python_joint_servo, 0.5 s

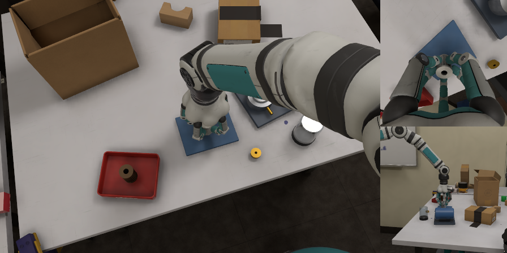R joints -14 68 70 0 43 -156, 685 160 47, 0 0 -100, -98 17 0, 29, tips 0 -19 147, 19 -6 146, 14 19 147, -14 20 146, -21 -6 147. Torso joints 746. Camera 386 280 791, 38 -10 -92, -39 -92 -6
arm.servo_j([-0.249, 1.180, 1.219, 0.001, 0.744, -2.719])
arm.gripper.move(0.029)
arm.move_thumb(0.000, -0.019, 0.147)
arm.move_index(0.019, -0.006, 0.146)
arm.move_middle(0.014, 0.019, 0.147)
arm.move_ring(-0.014, 0.020, 0.146)
arm.move_little(-0.021, -0.006, 0.147)
torso.move(0.746)

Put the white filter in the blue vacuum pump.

arm.servo_j([-0.218, 1.008, 1.315, -0.001, 0.820, -2.661])
arm.gripper.move(0.014)
arm.move_thumb(0.000, -0.007, 0.141)
arm.move_index(0.005, -0.002, 0.139)
arm.move_middle(0.005, 0.006, 0.139)
arm.move_ring(-0.005, 0.007, 0.139)
arm.move_little(-0.005, -0.001, 0.138)
